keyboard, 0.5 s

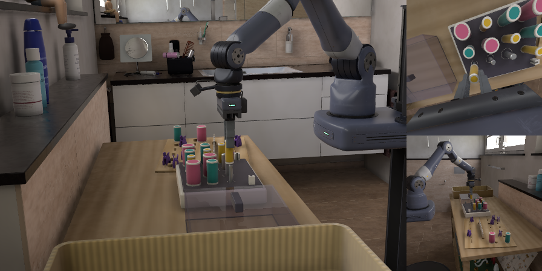R 59 312 1240, 0 100 0, -10 0 99, 22. Base. Camera 1256, -1 23 97, 100 3 0

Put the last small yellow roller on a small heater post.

> d1 f8 w1 x6
